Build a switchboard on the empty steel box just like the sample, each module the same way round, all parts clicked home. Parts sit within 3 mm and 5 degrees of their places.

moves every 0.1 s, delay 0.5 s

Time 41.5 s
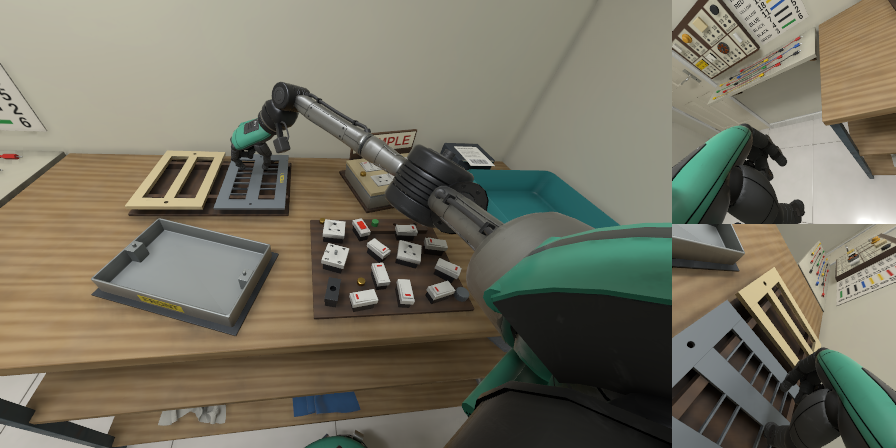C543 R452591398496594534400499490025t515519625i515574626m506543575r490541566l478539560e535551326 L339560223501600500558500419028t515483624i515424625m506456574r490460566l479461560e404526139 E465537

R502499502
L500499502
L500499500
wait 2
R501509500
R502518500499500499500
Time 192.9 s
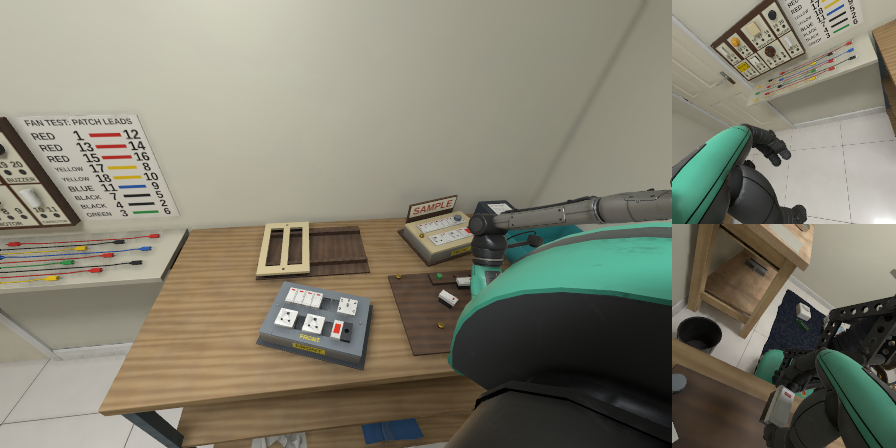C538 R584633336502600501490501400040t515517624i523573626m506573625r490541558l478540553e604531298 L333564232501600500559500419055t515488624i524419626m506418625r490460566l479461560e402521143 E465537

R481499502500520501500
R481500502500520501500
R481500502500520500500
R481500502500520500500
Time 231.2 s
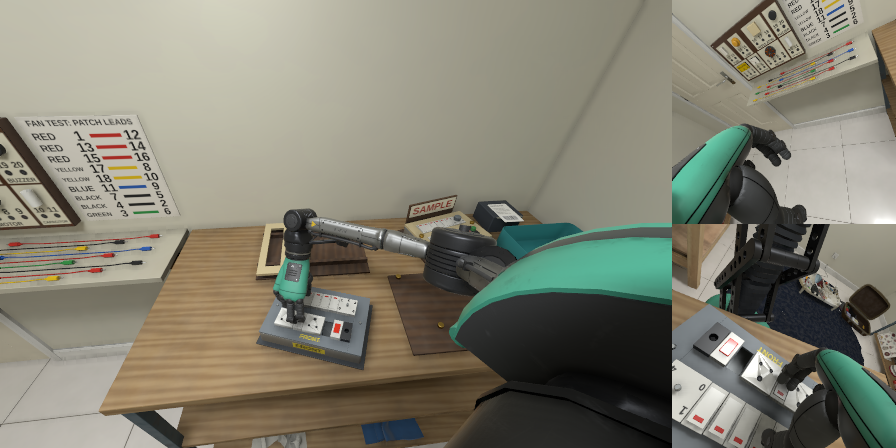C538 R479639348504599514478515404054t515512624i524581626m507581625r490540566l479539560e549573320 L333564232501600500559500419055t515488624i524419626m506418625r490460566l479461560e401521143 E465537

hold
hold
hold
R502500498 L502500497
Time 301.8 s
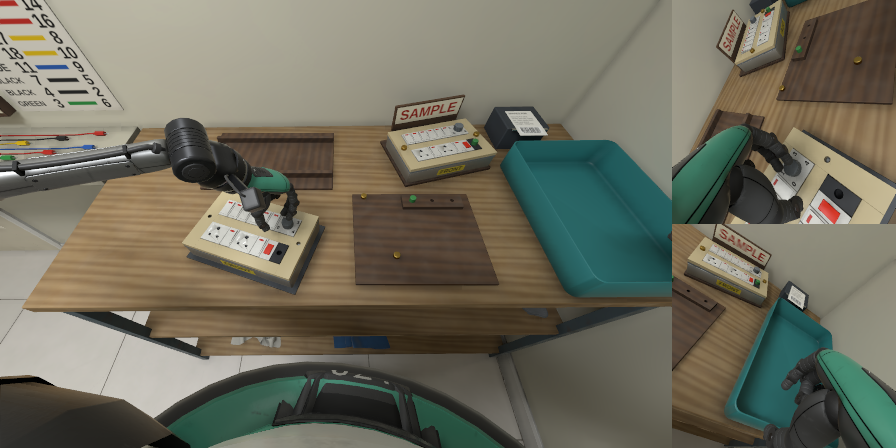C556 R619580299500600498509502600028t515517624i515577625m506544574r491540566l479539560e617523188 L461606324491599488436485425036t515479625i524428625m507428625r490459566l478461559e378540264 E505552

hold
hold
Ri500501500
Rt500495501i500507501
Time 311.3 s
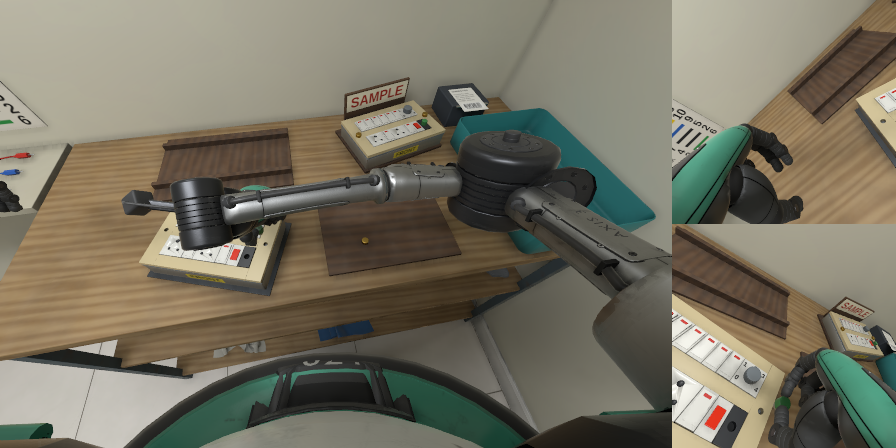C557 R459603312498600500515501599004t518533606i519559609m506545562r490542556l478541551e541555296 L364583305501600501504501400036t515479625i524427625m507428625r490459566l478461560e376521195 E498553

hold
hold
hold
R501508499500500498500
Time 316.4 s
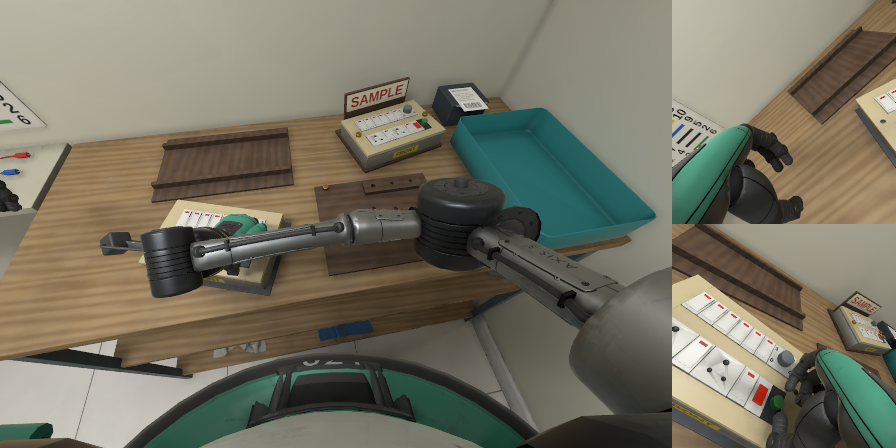C557 R453612305499600500516500599014t517526607i517568608m506543574r490541566l478540558e535565290 L364582305501600501504501400036t515479625i524427625m507428625r490459566l478461560e376521194 E498553

R501510498
R501510498i499501503
hold
Ri499502505
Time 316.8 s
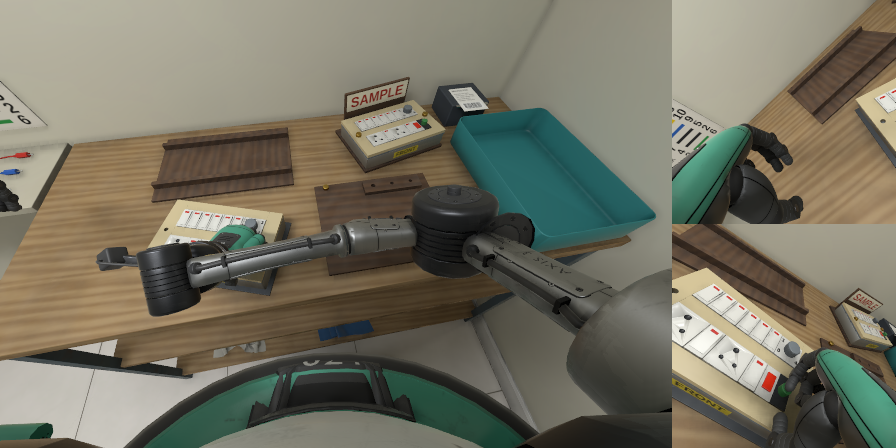C557 R453615302499600501516499599014t517526607i518567607m506543574r490541566l479540559e533567288 L364582305501600501504501400036t515479625i524427625m507428625r490459566l478461560e376521194 E498553

hold
R501508497i498502506
R501502497i498503506
R502495498e502494504
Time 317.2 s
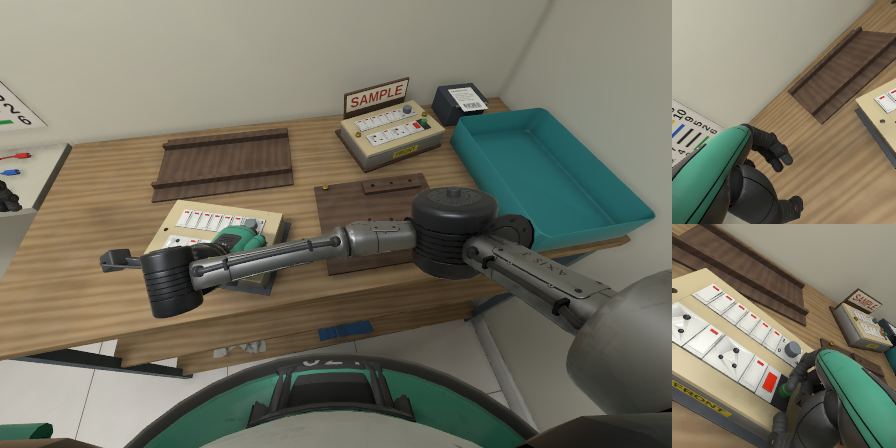C557 R453615303499600502516498599013t517526607i518566605m506543574r490541566l478539560e533567288 L364582305501600501504501400036t515479625i524427625m507428625r490459566l478461560e376521195 E498553

R503488499i499503505
R506483501
R512483502i500499498
R518488504i501498496
R524495506
R529499508
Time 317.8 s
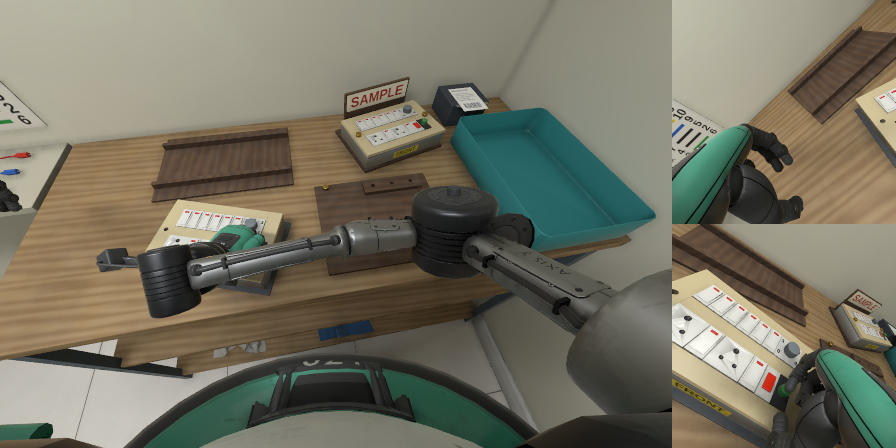C557 R453614302500600501516499599014t517526607i517568610m506543574r490541566l478539560e534566289 L364583305501600501504501400036t515479625i524427625m507428625r490459566l478461560e376521195 E498553

R538501511e541496507
R545502513e549494506
R550502514499499500500e554493503
R552502515e556493498
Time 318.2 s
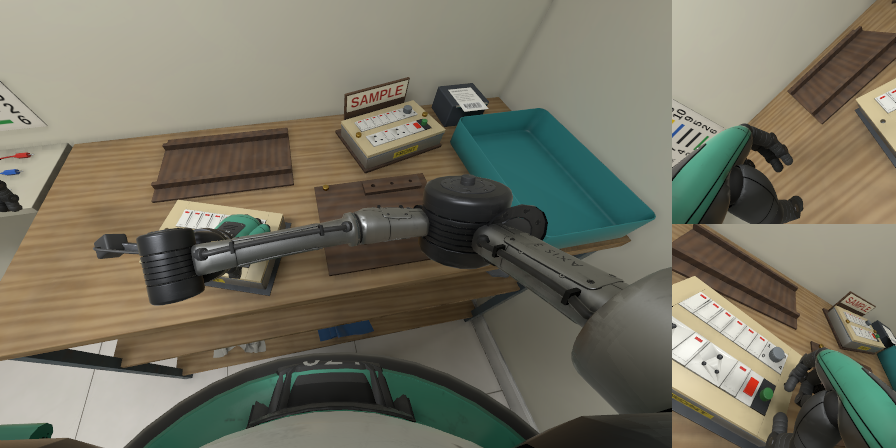C557 R458608304499600501516500599014t517526607i517568609m506543574r490541566l478539560e540565291 L364583305501600501504501400036t515479625i524427625m507428625r490459566l478461560e376521195 E498553

R552502515e555491494
R551502514e553489490
R549502514
R546502513
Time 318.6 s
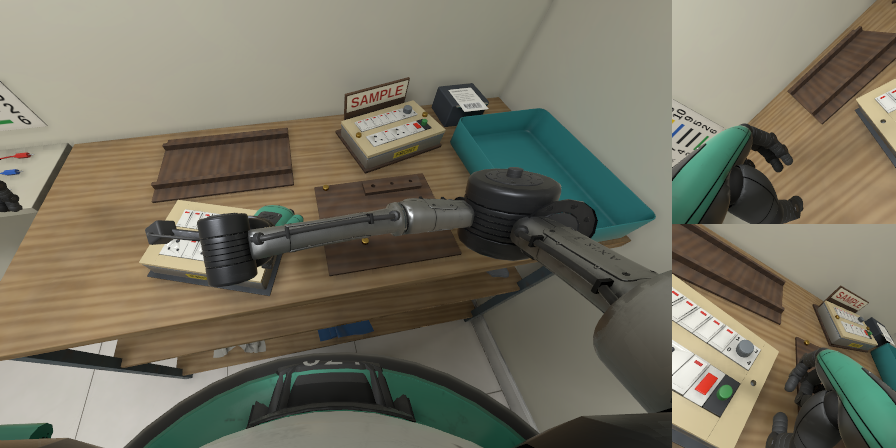C557 R475608309499600500516500599014t517526607i517568608m506543574r490541566l478539560e559563293 L364583305501600501504501400036t515479625i524427625m507428625r490459566l478461560e376521194 E498553

R539502511
R531503508499500500500
R523508506
R517513504
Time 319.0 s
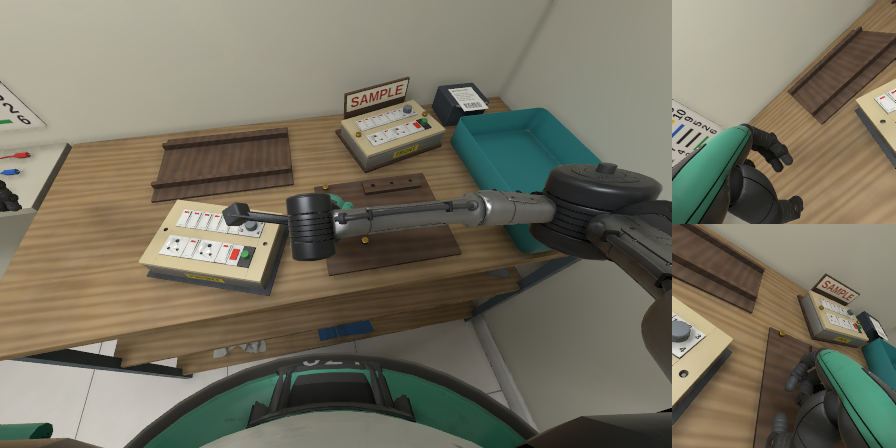C557 R493608315499600500515500599014t517526607i517568608m506543574r490541566l478539560e576560291 L364582305501600501504501400036t515479625i524427625m507428625r490459566l478461560e376521194 E498553

R510519502e505500496
R505523500
R502521499
R501517498
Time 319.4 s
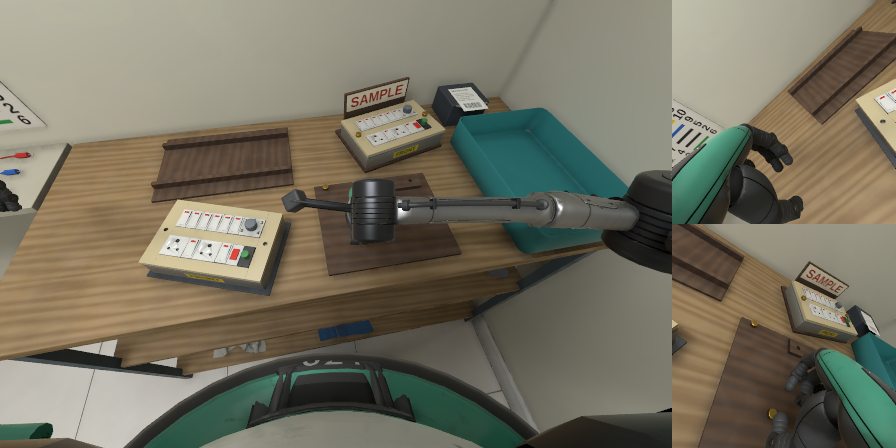C557 R509608320499600499515501599014t517526607i517568608m506543574r490541566l478539560e592557284 L364582305501600501504501400036t515479625i524427625m507428625r490459566l478461560e376521194 E498553

R500509498
hold
R500501499
hold
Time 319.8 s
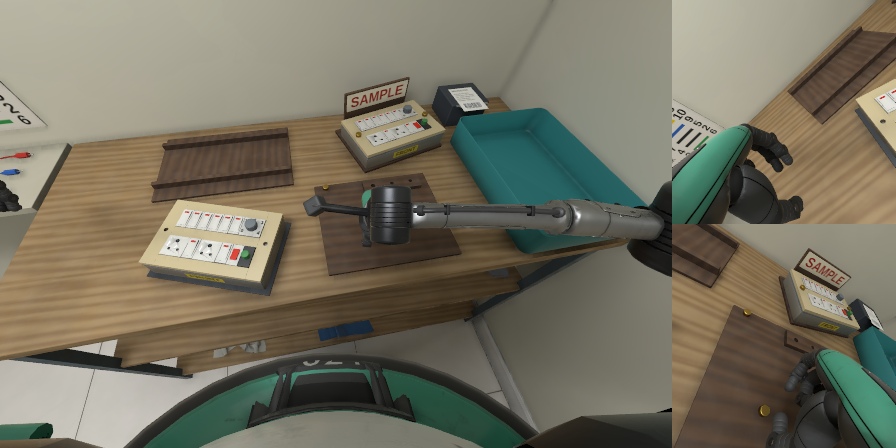C557 R515616322499600499515502599014t517526607i517568608m506543574r490541566l478539560e596558281 L364582305501600501504501400036t515479625i524427625m507428625r490459566l478461560e376521194 E498553

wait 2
R499510498
R499518498
R500521498
R500516499
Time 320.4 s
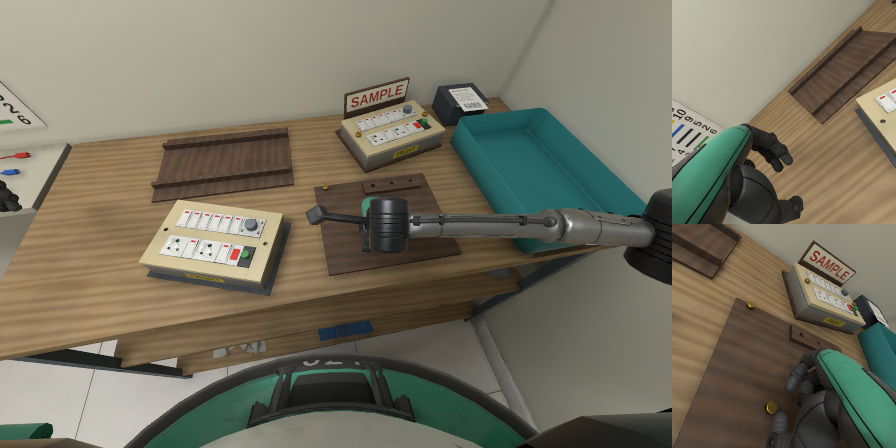C557 R515620322499600499515501599014t517526607i517568608m506543574r490541566l478539560e596559280 L364582305501600501504501400036t515479625i524427625m507428625r490459566l478461560e376521194 E498553

R500510499
R500505499
hold
hold
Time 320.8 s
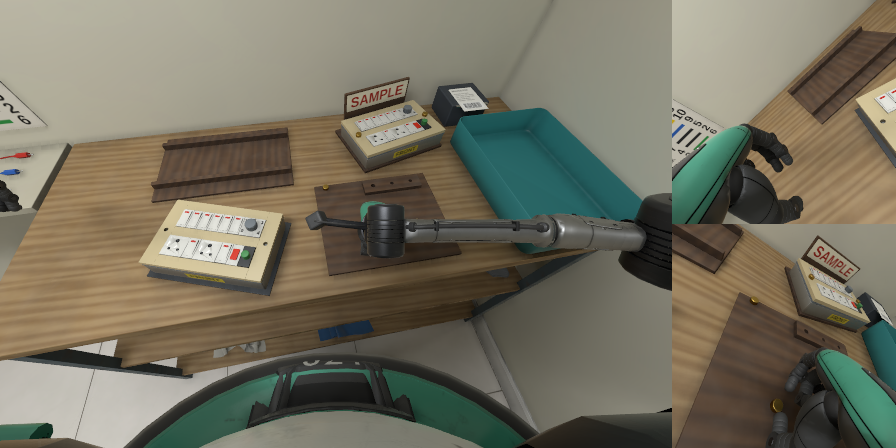C557 R514624322499600499515501599014t517526607i517568608m506543574r490541566l478539560e595560280 L364582305501600501504501400036t515479625i524427625m507428625r490459566l478461560e376521194 E498553

hold
Rt501504500i501495500
hold
Ri500495500
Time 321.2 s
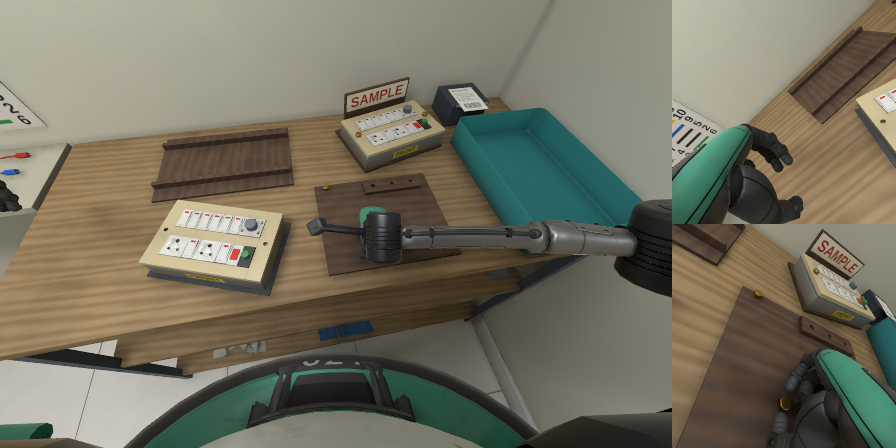C557 R514628322499600499515501599014t517526607i517568608m506543574r490541566l478539560e594562279 L364582305501600501504501400036t515479625i524427625m507428625r490459566l478461560e376521194 E498553

Rt500503500i500495500
Ri500495500
Rt500502500i501495500
Rt500503500
Rt500501499i500499499
Rt500501498i500497498m500500499r500500499l501500499
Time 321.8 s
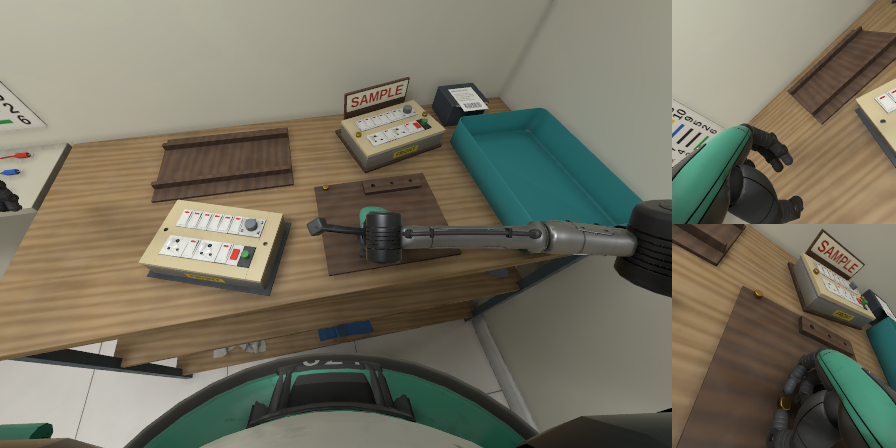C557 R514628322499600499515501599008t518530607i518562608m506543574r490541566l478539560e594562279 L364582305501600501504501400036t515479625i524427625m507428625r490459566l478461560e376521194 E498553

Rt500501498m500500497r500500497l501500497
Rt500503498i501496498
R500500498t500503499m500500497r500500497l501500497
R500499498t500502499m500500497r500500497
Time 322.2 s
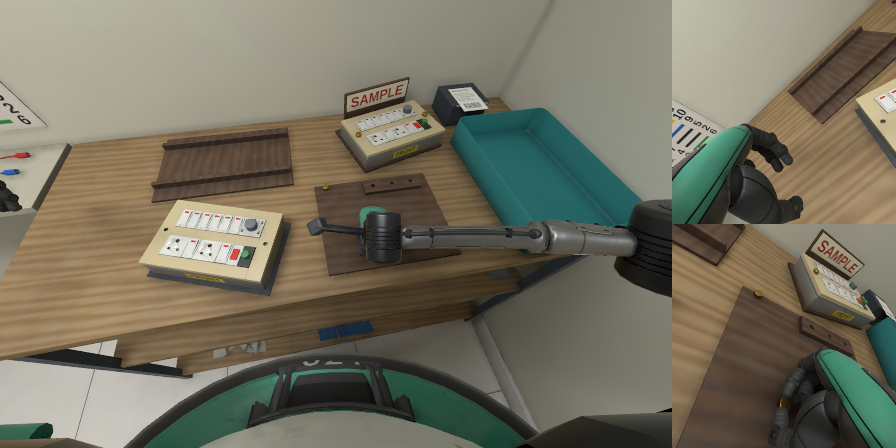C557 R514628322499600499515501599003t518532607i519558609m506543574r490541566l478539560e594562279 L364582305501600501504501400036t515479625i524427625m507428625r490459566l478461560e376521194 E498553

R500496499t500501499m500500497l500501498
R500492499r500501498
R500487499e499492506
R501480498
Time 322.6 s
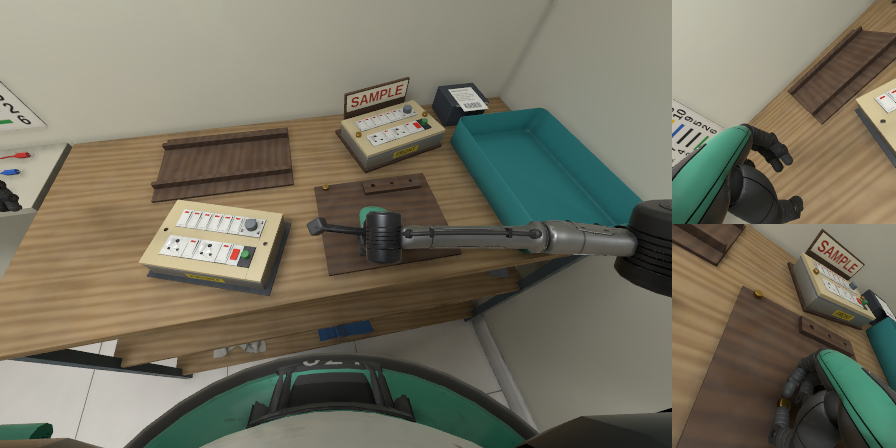C557 R514628322499600499515501599003t518533606i518558608m506543571r490540563l479539557e594562279 L364582305501600501504501400036t515479625i524427625m507428625r490459566l478461560e376521194 E498553

R501473499
R499471498
R496474498
R490480497
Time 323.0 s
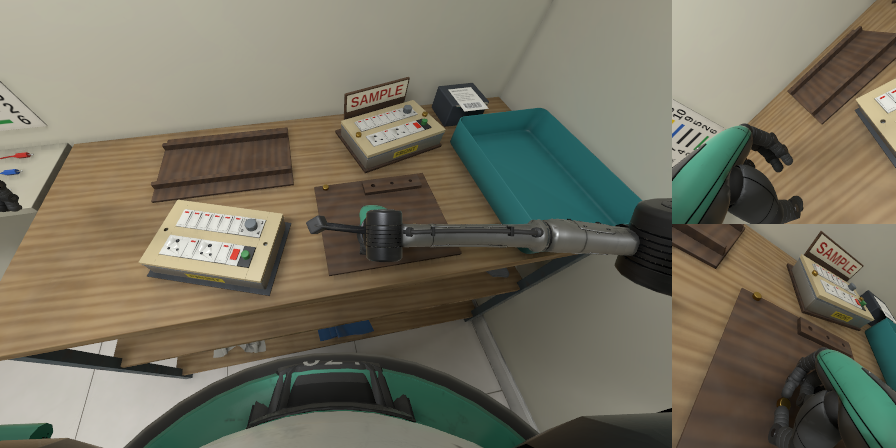C557 R514626322499600499515501599003t518533607i519558608m506543568r490541561l479540555e595562280 L364582305501600501504501400036t515479625i524427625m507428625r490459566l478461560e376521194 E498553

R483485497
R476491496e476500516
R469495494
R462497493
